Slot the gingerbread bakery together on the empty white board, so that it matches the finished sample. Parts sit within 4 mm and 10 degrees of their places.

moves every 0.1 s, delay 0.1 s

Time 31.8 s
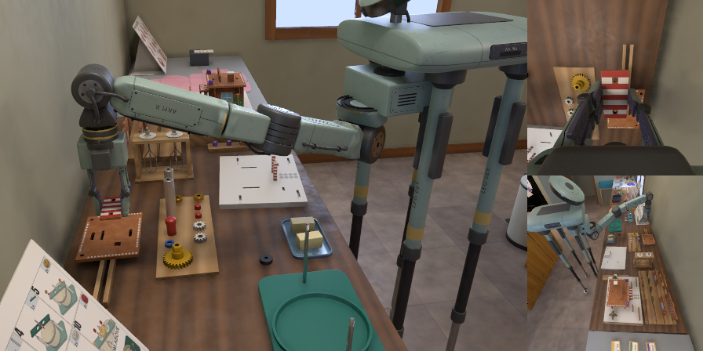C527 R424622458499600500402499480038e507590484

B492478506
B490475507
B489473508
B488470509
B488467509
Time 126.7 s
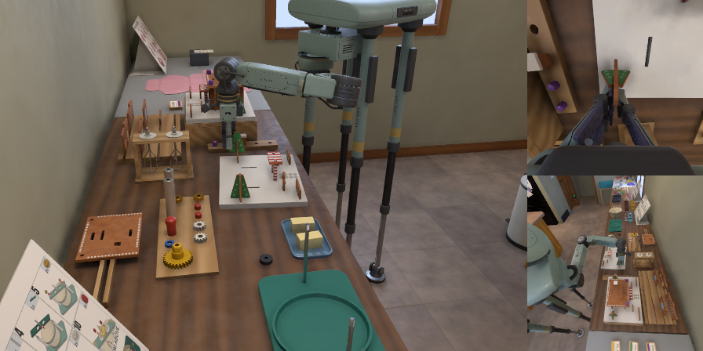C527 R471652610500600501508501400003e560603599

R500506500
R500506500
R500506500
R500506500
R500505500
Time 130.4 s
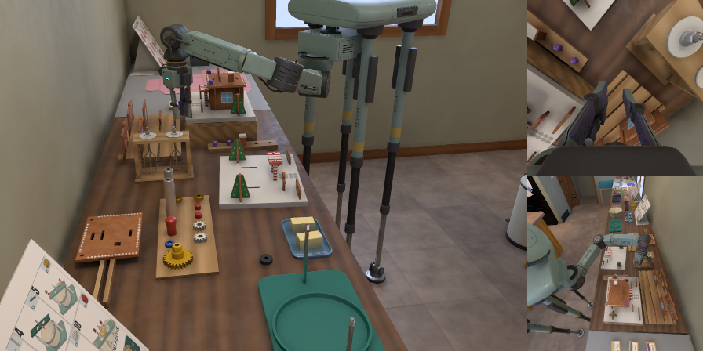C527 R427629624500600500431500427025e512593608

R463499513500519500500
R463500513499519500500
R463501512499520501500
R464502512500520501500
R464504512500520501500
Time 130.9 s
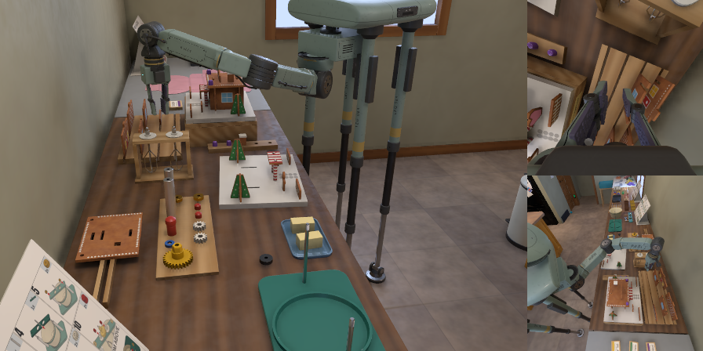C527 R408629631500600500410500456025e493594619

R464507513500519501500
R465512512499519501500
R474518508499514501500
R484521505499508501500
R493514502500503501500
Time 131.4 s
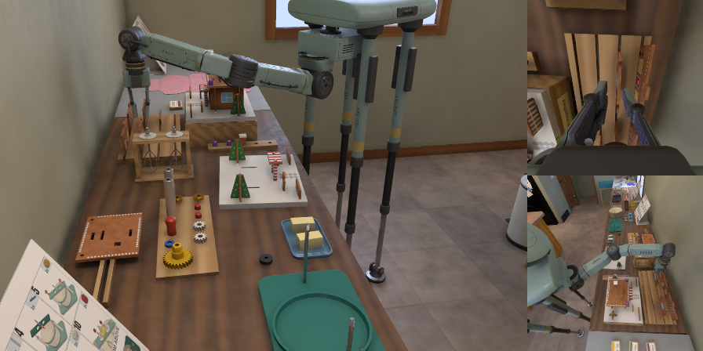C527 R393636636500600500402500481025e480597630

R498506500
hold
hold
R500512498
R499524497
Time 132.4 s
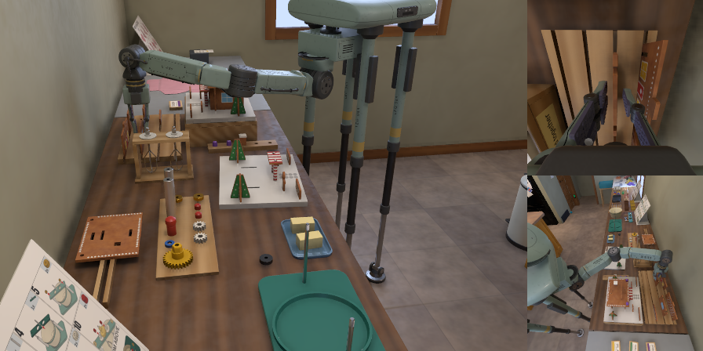C527 R392648635500600500402499482025e481603627

R500500500500500500475
hold
hold
hold
hold
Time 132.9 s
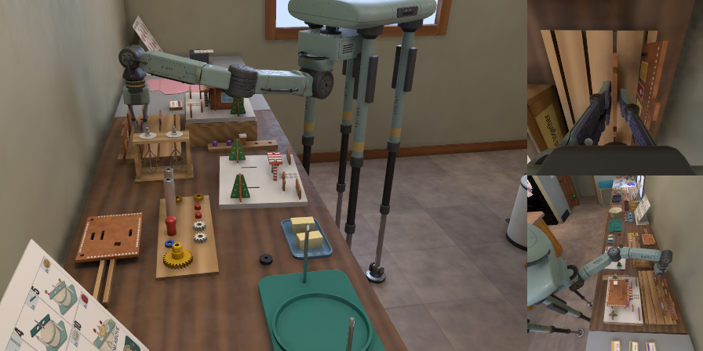C527 R392648635500600500402499482005e481603627

hold
hold
hold
hold
hold
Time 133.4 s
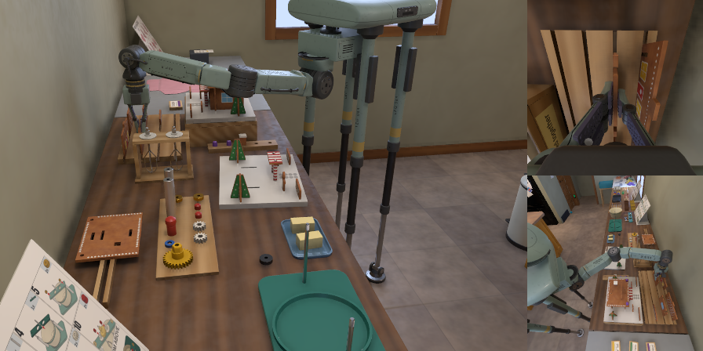C527 R392648635500600500402500482005e481603627

R500485500
R501469500
R503453498500499500500
R505449493500497500500
R509448486500494500500
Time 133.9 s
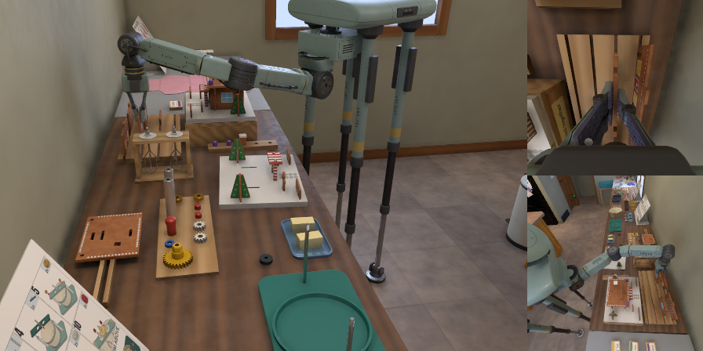C527 R393632634499600500402499480005e481595630

R514450479500491499500
R520455473499488499500
R524461469499486500500
R528468465500484500500
R532472463500483500500
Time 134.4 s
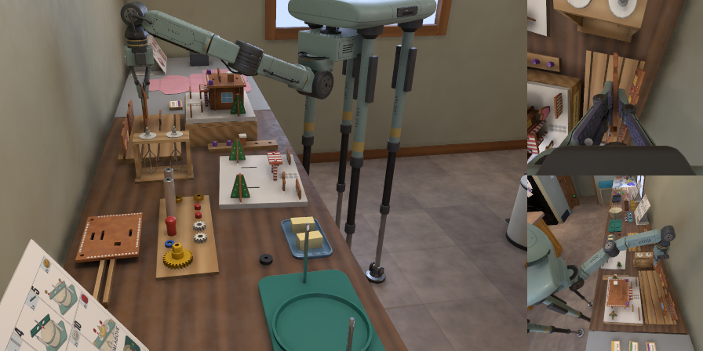C527 R404610620500600500408499460005e487584630

R535477462500482500500
R538480461500481499500
R539485462500481499500
R540489463500481499500
R542493463500480500500
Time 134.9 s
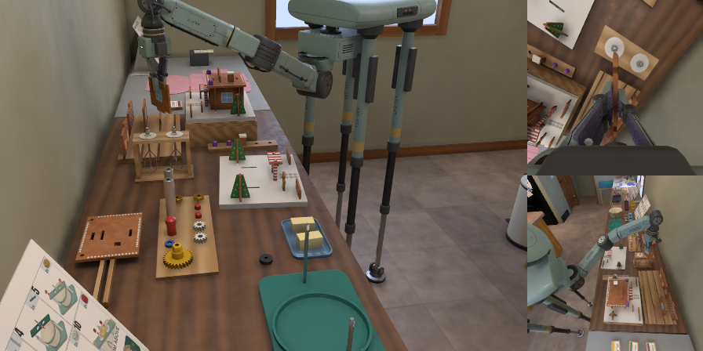C527 R423600601500600499427500432005e502579620

R544496464500480500500
R545499466500481500500
R546502467500481499500
R547506468501481499500
R546509470501482500500
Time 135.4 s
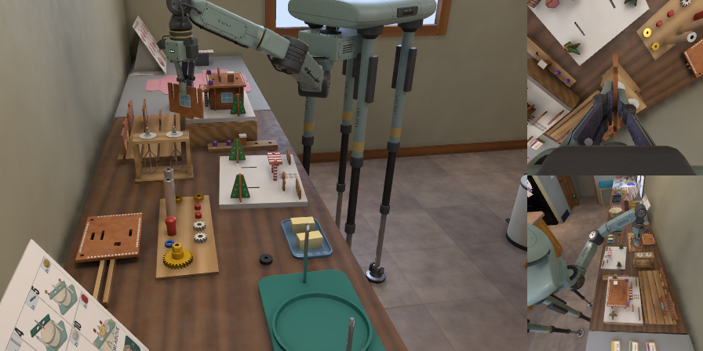C527 R447601583500600500454500411005e523579610

R547512471500482500500
R548515473500482500500
R546519476500482499500
R546523477500483499500
R544528479500485500500e543510495
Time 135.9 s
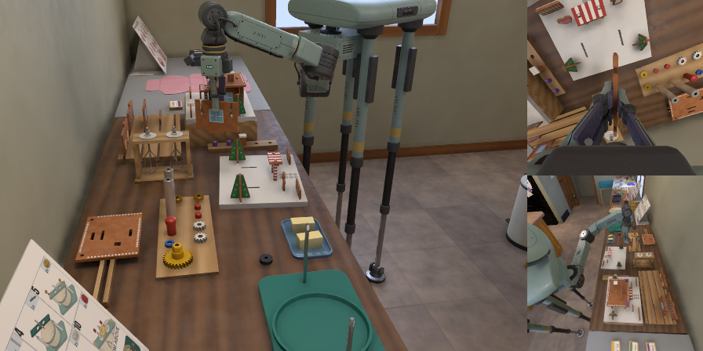C527 R471609570501600499485499401005e547584604

R541532481501486500500
R536536484501487500500
R532542486500489500500
R524544490500492500500
R518546493500494500500
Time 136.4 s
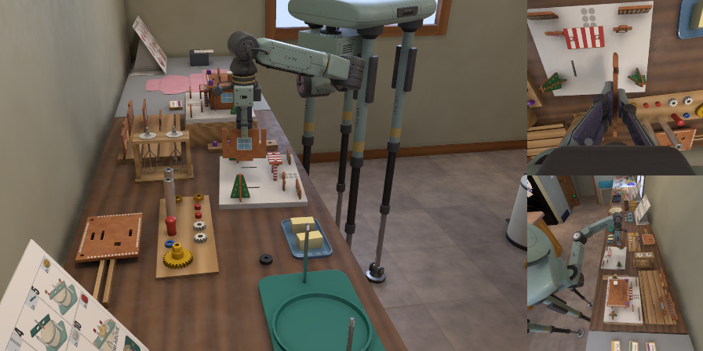C527 R489629562500600500506500400005e566593603

R509540497
R504531499
R500517500500500500500
hold
hold
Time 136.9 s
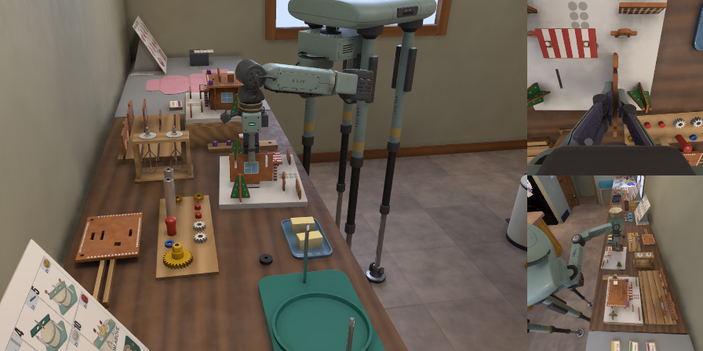C527 R491642561500600500509500400005e570599602

hold
R500501500
R500503500
R500505500
R500506500
R500506500
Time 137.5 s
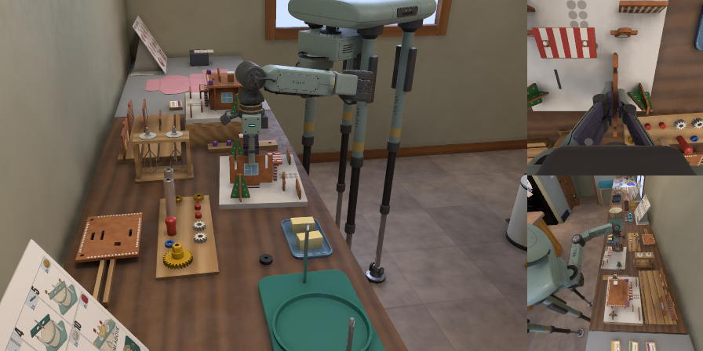C527 R491644561500600500509500400005e570600602

R500506500
R500505500
R500506500
R500506500
R500505500
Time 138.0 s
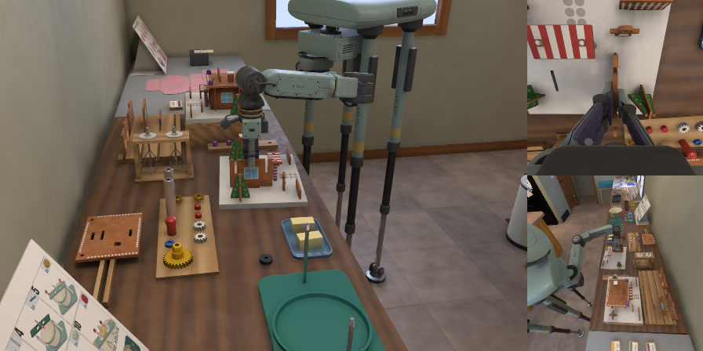C527 R491647561500600500509500400005e571602601

hold
hold
R500501500500500500518
hold
hold
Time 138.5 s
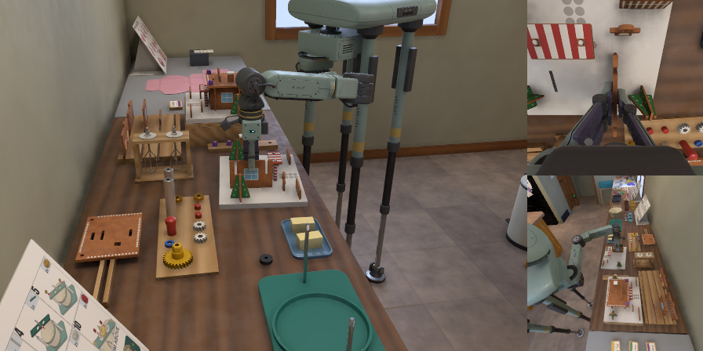C527 R491648561500600500509500400012e571602601

hold
hold
hold
R500495500
R500483500
R500470500
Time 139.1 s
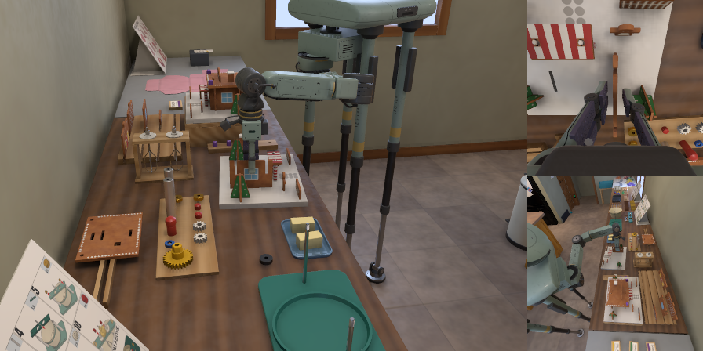C527 R491647561500600500509500400024e570600602

R500460500
R500455500
R500455500
R500466500
R500482500
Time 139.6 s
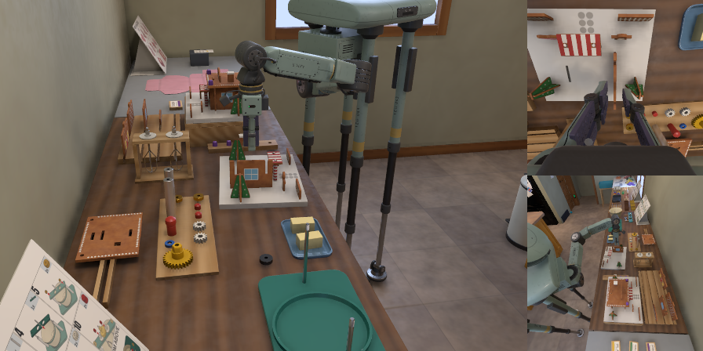C527 R491626561500600500509500400024e566590604

R500496500
hold
hold
B501501498
R500500500 B503506491
B507513481
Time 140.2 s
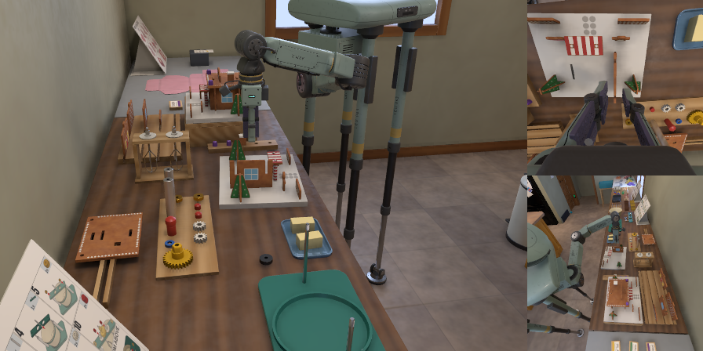C527 R491623561500600500508500400024e565590603

B511521470
B514528460
B517533452
B520537446
B522539442
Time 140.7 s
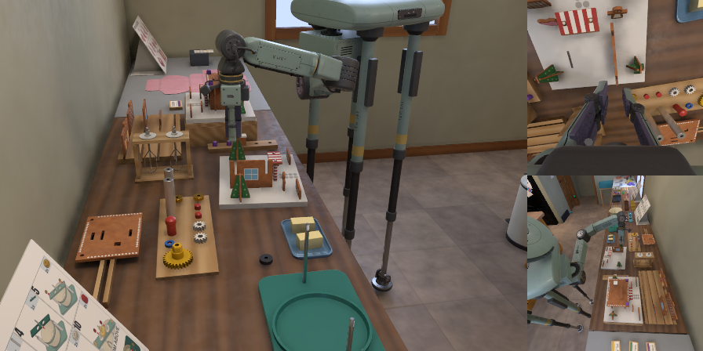C527 R473623561500600500495500400024e551590592

B523540440
B523541440
B521538443
B519535447
B517530454
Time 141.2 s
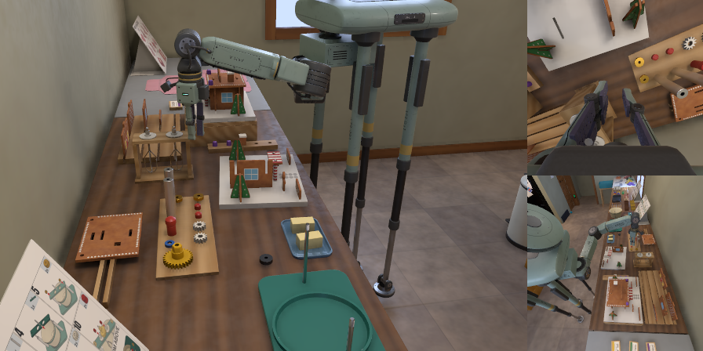C527 R445623566500600500474500403024e528590580

B513525464
B510519473
B506512483
hold
hold
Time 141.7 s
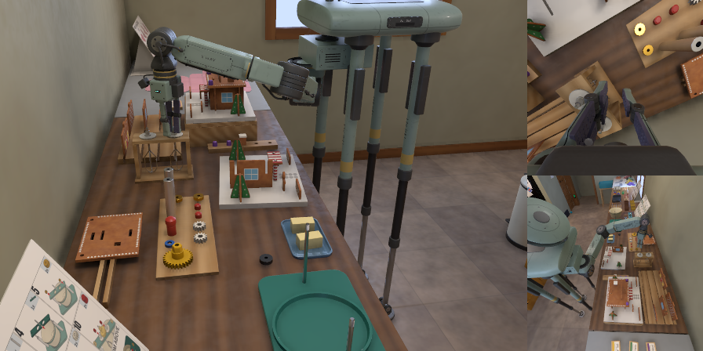C527 R431623571500600500464500407024e517589577

hold
hold
hold
hold
R496492511500495500500
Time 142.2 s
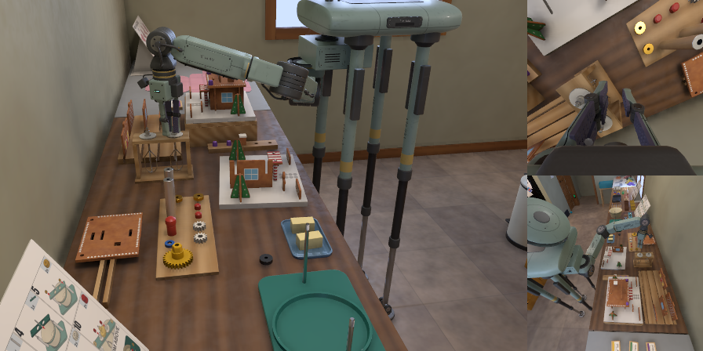C527 R432623571500600500465500407024e517590577

R491486522500489500500
R487485533500484500500
R485490537500481500500
R484493538500481500500
R484496539500480500500
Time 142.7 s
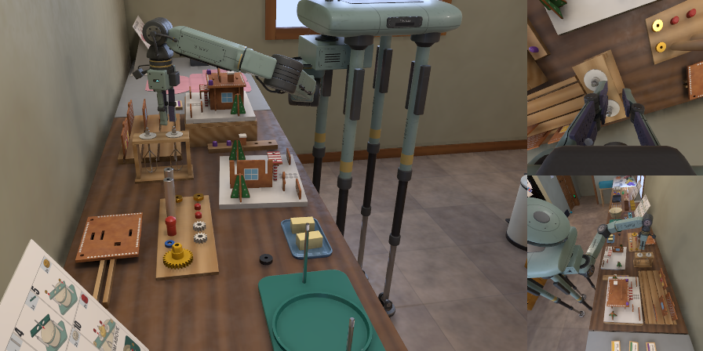C527 R426618585500600500488500401024e511584581

R485497539500480500500
R484498539500480500500
R484498539500481500500
R484500539500481500500
R485500540501480500500
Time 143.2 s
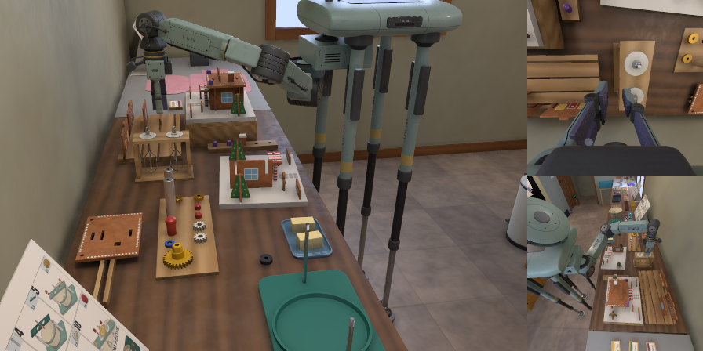C527 R418617605501600499523499403024e501579587

R484500540501480501500e479499512
R484501538500480501500e476505511
R484502539500480500500e476503513
R484503540500480500500
R484502539500480500500
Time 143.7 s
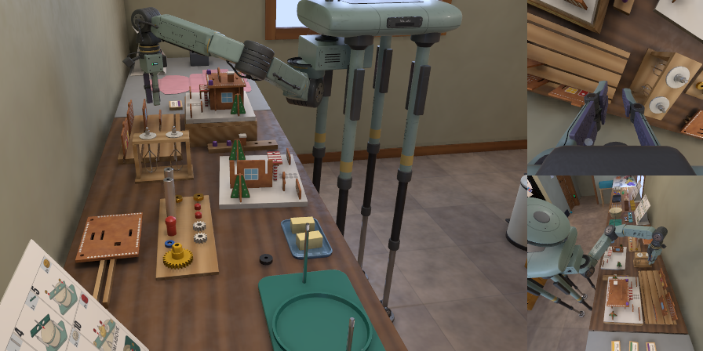C527 R409617625501600500556499417024e489578595

R484502539500480500500e475504518
R484503539500480501500e474508517
R484505540500480501500
R485505539500480501500
R485505540500480500500
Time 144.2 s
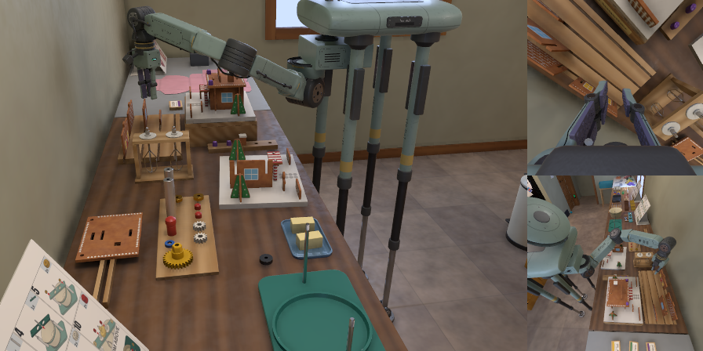C527 R401619645501600500581499442024e477579605

R484505539501480500500
R483506539501480500500
R484507539500480501500
R485508539500481501500
R485509539500481501500
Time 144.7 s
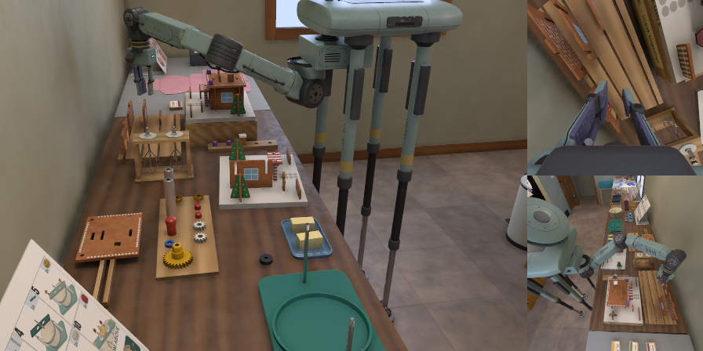C527 R393622665501600500597499474024e466579620

R484511540500480500500
R484513539500480500500
R484517538500481501500
R485521535500482501500
R490524526500487501500
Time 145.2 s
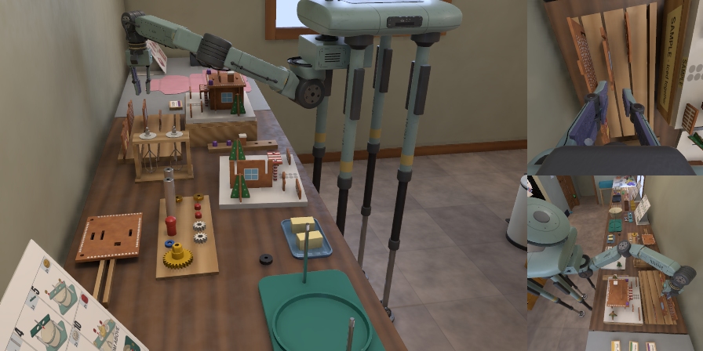C527 R384629685501600500600499509024e457583637

R495525515500493501500
R498517505
hold
hold
hold
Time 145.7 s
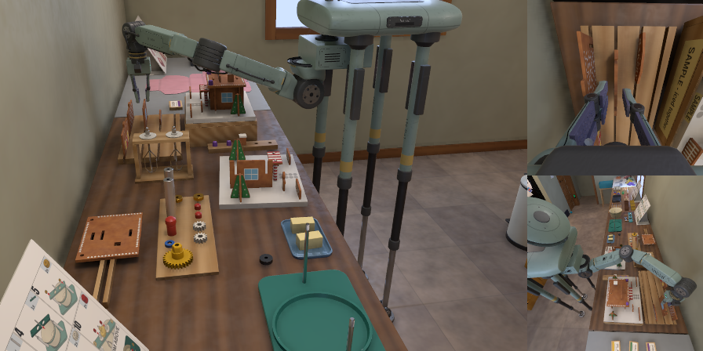C527 R382637691500600500598500518024e455585639

R500512502
R501524505
R501528504
R500523502
R500513500
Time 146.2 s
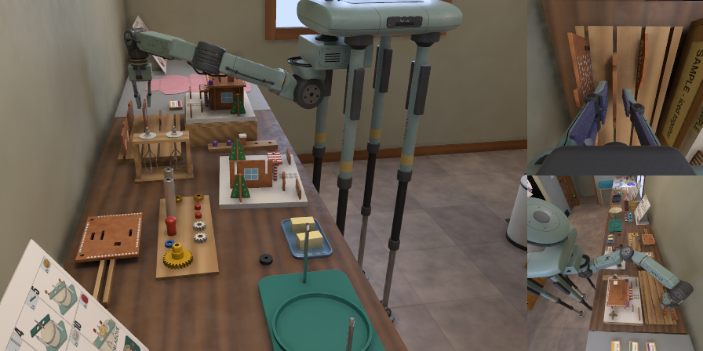C527 R382646692500600500598500518024e454589637

R500505500
hold
R500499500500500500476
R500500500
hold
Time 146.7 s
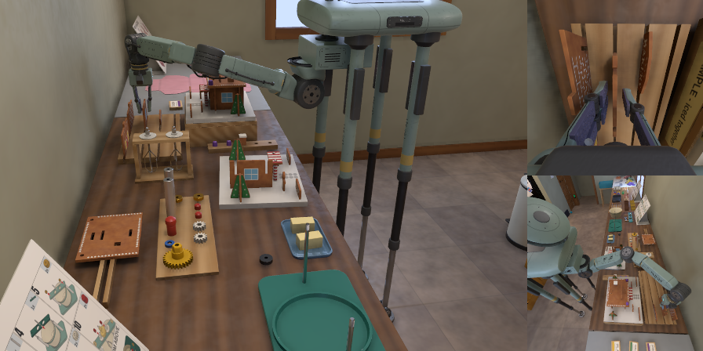C527 R382648692500600500598500518019e454590637

hold
hold
hold
hold
hold
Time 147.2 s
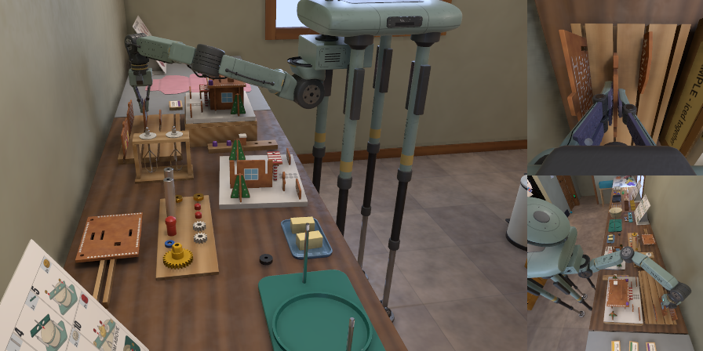C527 R382648692500600500598500518005e454590637

hold
hold
R500485500
R500468499
R502454495500502500500
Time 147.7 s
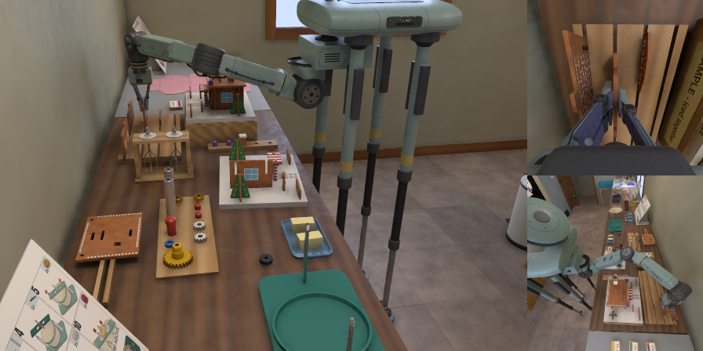C527 R382642692500600500598500518005e455587638

R504450489500505500500
R506450480500509500500
R508451471500512500500
R513457465500515499500
R516463462500517499500
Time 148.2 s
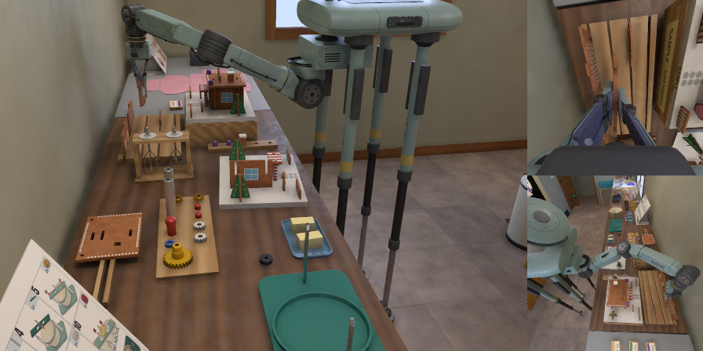C527 R386617681500600501600500501005e461577634

R519467459499518499500
R522471459499519500500e518494469
R526475458500519500500e518501464
R529478457500520499500
R531482457500519499500
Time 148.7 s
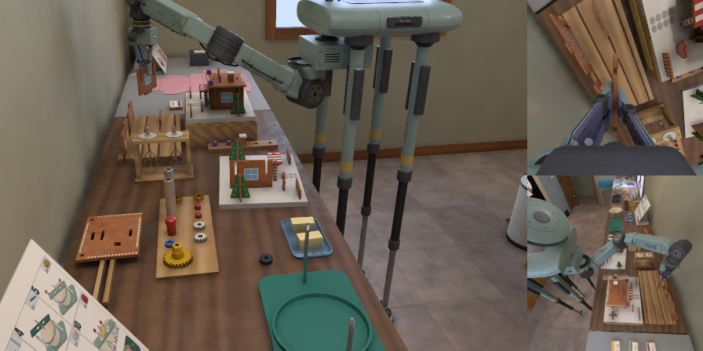C527 R398603659499600500594501467005e472574617

R534484458500519499500
R537487459500519499500
R539490460500520499500
R541494461500519499500
R542496462500518499500
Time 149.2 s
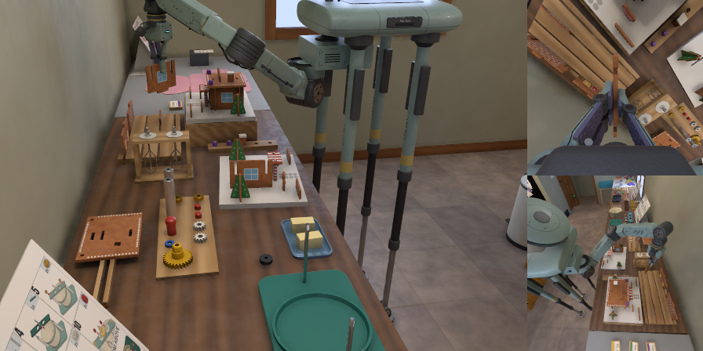C527 R418596639499600500578501437005e490573598

R544498463500518499500
R544501465500517499500e540509472
R546504465500517499500e543511473
R547506467500517499500e546510476
R547509469500516499500e548511479
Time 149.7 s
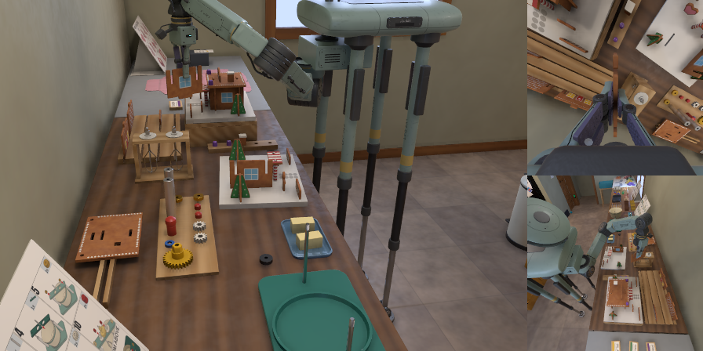C527 R441597621499600500555501416005e512578584

R547512471500515498500e550512482
R547515471500515498500e550515485
R547518472500515499500e553516488
R546522474500514499500e560510495
R544525476500512499500e565502503
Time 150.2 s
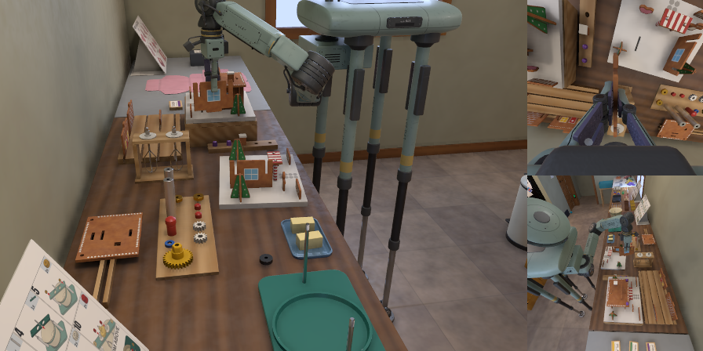C527 R465605606499600499530500405005e540585577

R542530478500511499500e567499510
R539535480501511500500e560508510
R534540483501510500500e550515509
R529545486500508500500e544517509
R521546490500505499500e531520505
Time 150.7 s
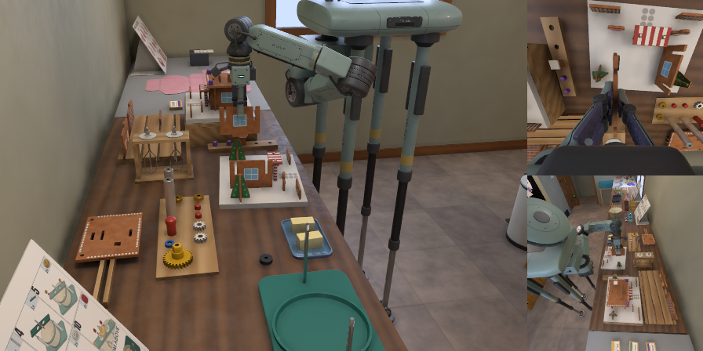C527 R484624597500600500513500401005e570589582

R514546494500503499500e522516504
R508541496500502500500e517507506
R504531499e511502505
R501517500e505502502
hold
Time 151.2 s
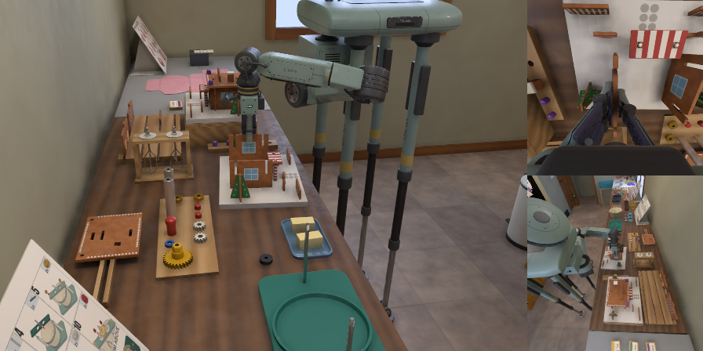C527 R488642595500600500509500400005e577594584

hold
hold
hold
R500500502
R499500504500501500500
R499499504
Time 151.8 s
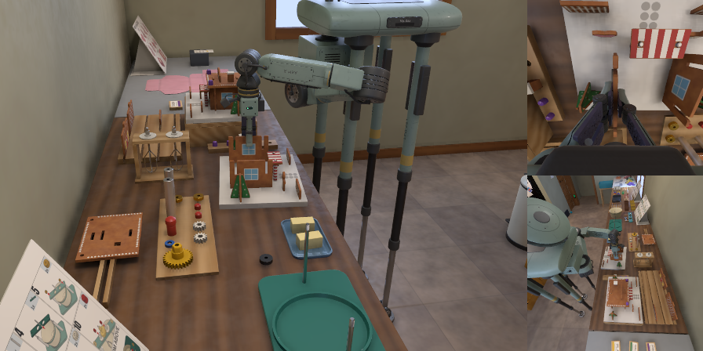C527 R488642595500600500509500400005e577594584

hold
hold
hold
R500501500
R500504500501500499500
R501506501
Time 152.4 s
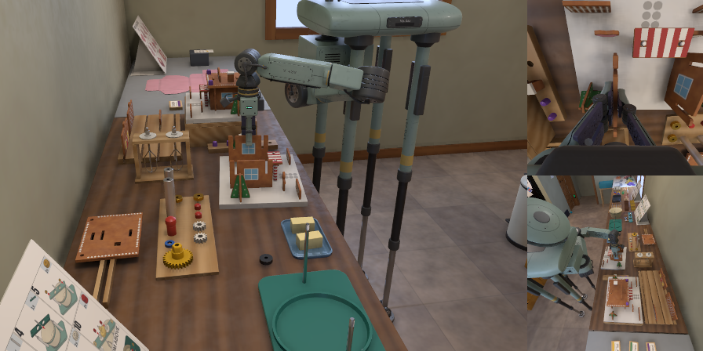C527 R488643596500600500509500400005e577594583

R500506500
R500505500
R500506500
R501506500
R500506500
